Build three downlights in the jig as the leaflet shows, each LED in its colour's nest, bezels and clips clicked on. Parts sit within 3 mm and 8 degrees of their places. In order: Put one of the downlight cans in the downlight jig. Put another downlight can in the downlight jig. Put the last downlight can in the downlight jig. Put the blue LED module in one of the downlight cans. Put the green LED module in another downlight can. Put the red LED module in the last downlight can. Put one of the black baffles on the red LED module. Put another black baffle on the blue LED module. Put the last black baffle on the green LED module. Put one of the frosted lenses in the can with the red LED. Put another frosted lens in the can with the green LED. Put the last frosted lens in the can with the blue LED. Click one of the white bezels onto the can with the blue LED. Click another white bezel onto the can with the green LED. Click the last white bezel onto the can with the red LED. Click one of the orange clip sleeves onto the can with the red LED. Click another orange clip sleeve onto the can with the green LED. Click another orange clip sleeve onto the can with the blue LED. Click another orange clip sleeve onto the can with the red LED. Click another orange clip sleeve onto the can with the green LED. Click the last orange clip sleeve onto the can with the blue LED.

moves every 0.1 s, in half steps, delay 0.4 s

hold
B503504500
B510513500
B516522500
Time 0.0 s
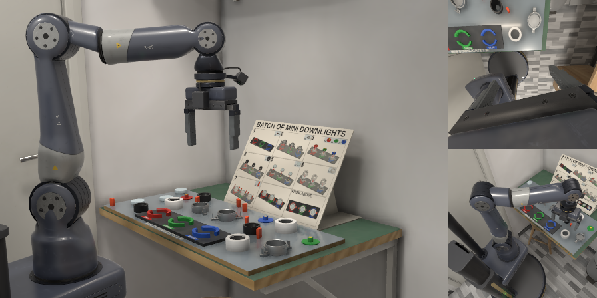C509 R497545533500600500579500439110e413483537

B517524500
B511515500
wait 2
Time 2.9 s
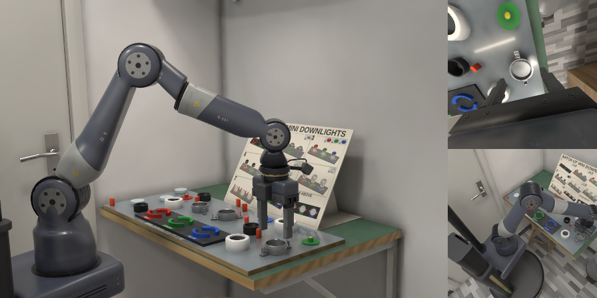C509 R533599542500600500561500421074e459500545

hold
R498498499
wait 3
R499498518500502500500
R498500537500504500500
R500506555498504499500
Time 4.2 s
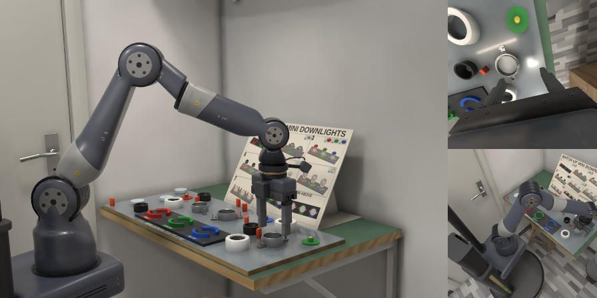C509 R532600550500600500559500419074e459500549

R498518499
hold
hold
R498498499500500500460
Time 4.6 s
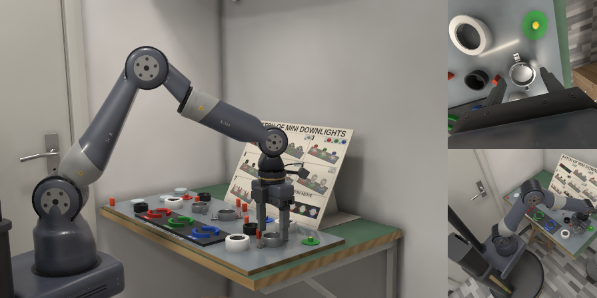C509 R532607557500600499556500417074e462502552

R498498499500500500460
R500498500500500500460
R500500500500500500460
R498500499500500500490
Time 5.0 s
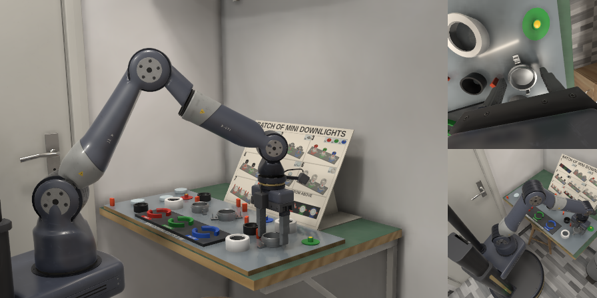C509 R532608556500600500556500417073e462502552

R497500501500500500490
R497500501500500500490
hold
hold
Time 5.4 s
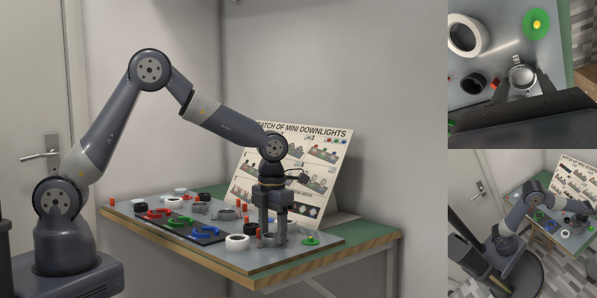C509 R532608556500600499556500417057e463502552

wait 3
R498474499500506500500
R495450502500514500500
R476438510501534498500
R452444521501556498500
R434462528500568500500
R425482532500574500500
R425496532500576500500
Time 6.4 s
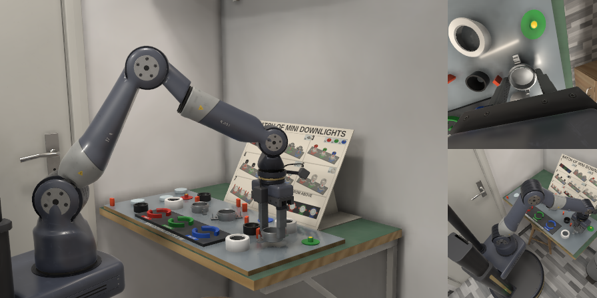C509 R531601557500600500549500413057e457499552

R427500533502576501500
R427500533502576501500
R425498532500576500500
R420500533500576500500
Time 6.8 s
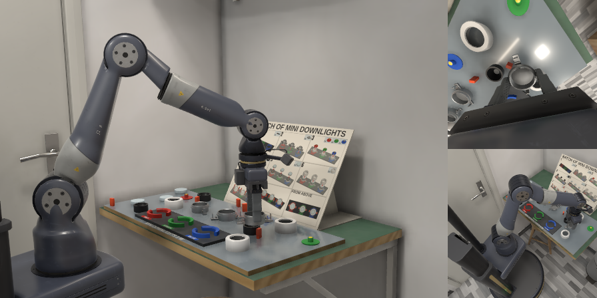C509 R517595563501600500500500400057e444492553

R421508532502572501500
R441518524502554501500
R464526516500536500500
R484518507500518500500
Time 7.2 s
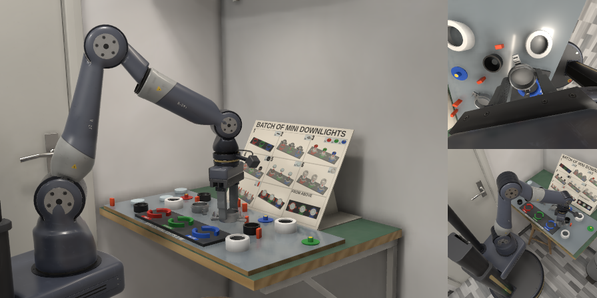C509 R501595570501600500447500415057e432487554

hold
hold
hold
R500500500
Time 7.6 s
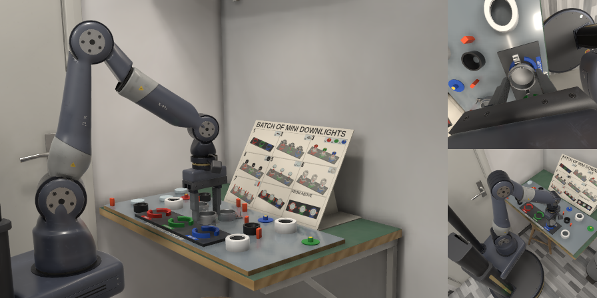C509 R490600575500600500420500440057e429486555

hold
R500502500
hold
hold
hold
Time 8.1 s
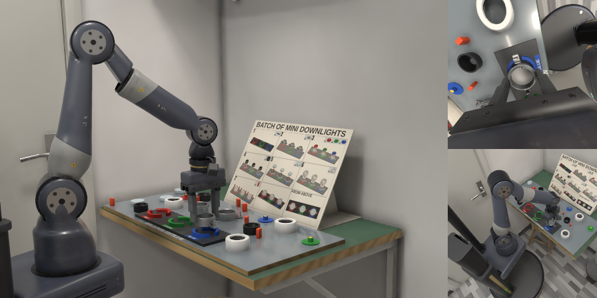C509 R490600575500600500420500440057e429486555

R501508498
R501516498
R500518500
R500516500
R500512500
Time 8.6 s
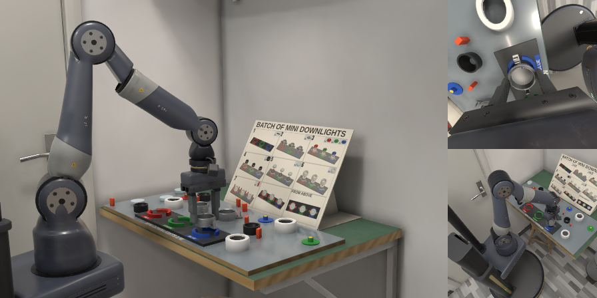C509 R490601575501600500420500440057e430487555

R500510500
R500510500
R498508499
R498504499
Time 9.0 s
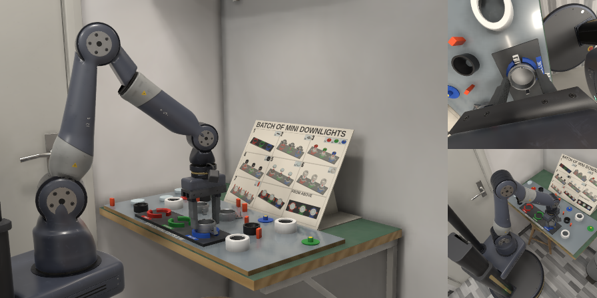C509 R490604575500600500420500440057e432487556

hold
hold
R500500500499500502512
hold
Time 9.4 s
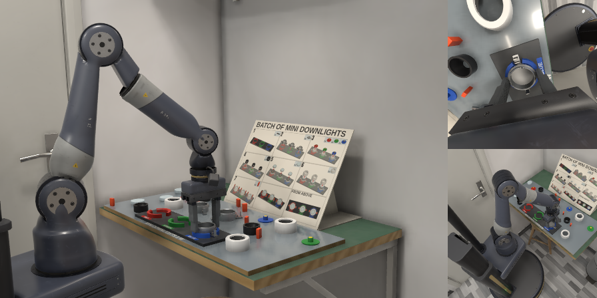C509 R490606575500600500420500440057e433488556

R500500500500500500500
hold
R500488500
R500470500500496500500
R506462515500486500505
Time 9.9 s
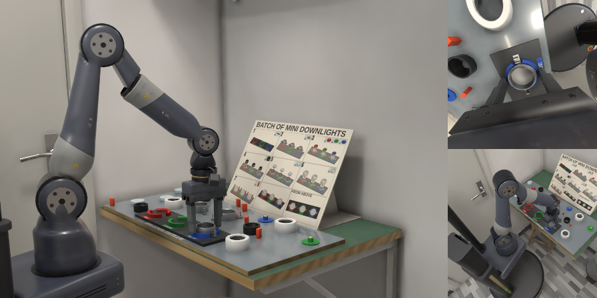C509 R490606575500600500420500440069e434488556

R516466541500468500500
R525476566500452500500
R528490577500438500500
R530498583502432501500
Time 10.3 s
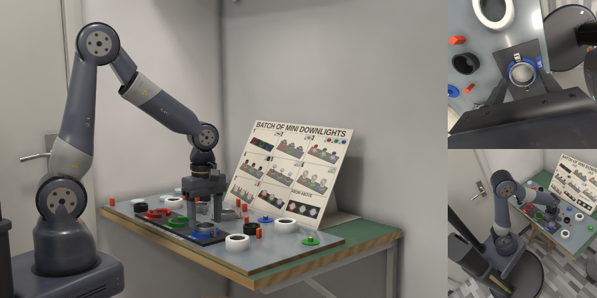C509 R491601576500600500423500436073e431487556

R530500583502430501500
R532500584500430500500
R532500584500434500500
R527506575502444501500
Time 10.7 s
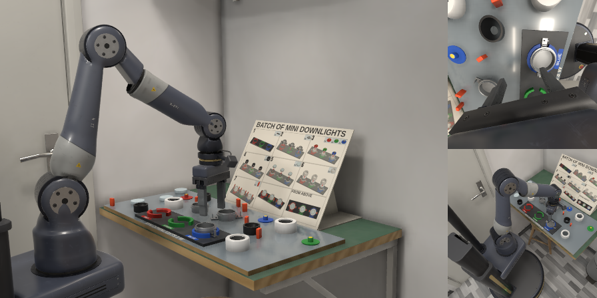C509 R496598592500600500456500410074e436489562

R518516551503462499500
R509516525503480499500
R504508509
R502500501500498500500
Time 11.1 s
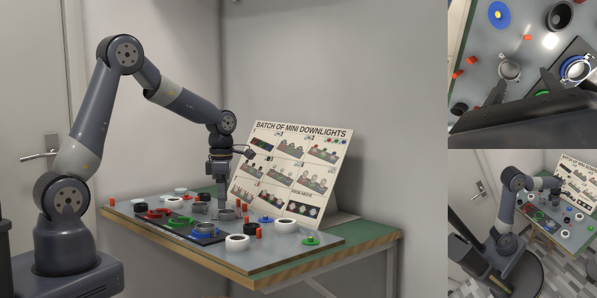C509 R503599610499600499504499400074e444495571

hold
R498498499
hold
hold
